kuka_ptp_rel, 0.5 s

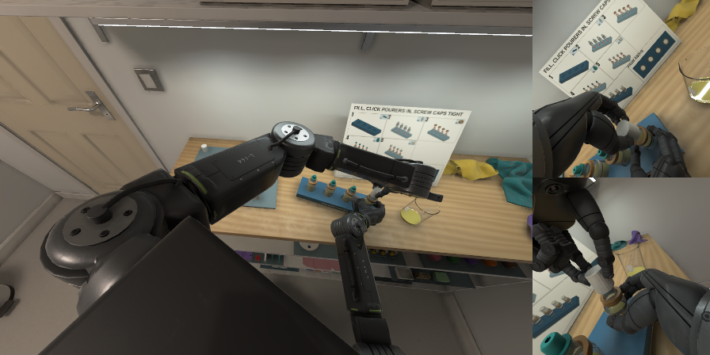R joints 14 -1 -34 83 -55 -61 144, 598 -69 906, 84 29 -45, 32 -95 0, 29, tips 13 18 104, 20 59 105, 5 59 105, -9 36 47, -18 35 42. L joints 79 -2 -97 65 45 -79 93, 601 -66 974, 0 0 -100, -95 -31 0, 19, tips 12 -22 104, 20 -54 105, 5 -54 106, -9 -36 47, -18 -35 43. Torso joints 812. Base. Head 36 52. Camera 115 44 1474, 49 36 -79, 59 -81 0

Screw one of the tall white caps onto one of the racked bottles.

R: GRIP(13.8)
L: PTP_REL {A1 -0.15, A2 -0.59, A3 0.06, A4 -0.95, A5 -0.05, A6 0.23, A7 -0.28}
L: GRIP(4.2)
